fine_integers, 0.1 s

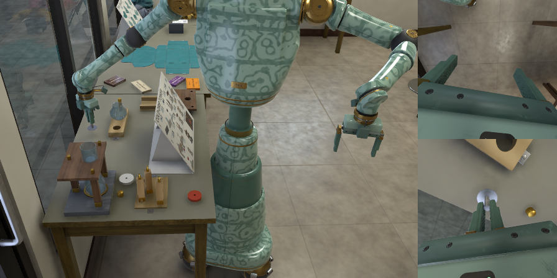R 82 -669 86, 0 1 -100, 53 85 1, 11. L 330 420 292, 0 0 -100, 0 100 0, 110. Base. Camera 1439 136 1051, -80 -15 -58, -20 98 3
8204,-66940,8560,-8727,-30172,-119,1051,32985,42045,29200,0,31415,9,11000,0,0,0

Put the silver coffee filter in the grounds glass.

11873,-65260,11788,-9433,-29921,-102,22,33059,42052,29175,1,31417,7,11000,4,2,0
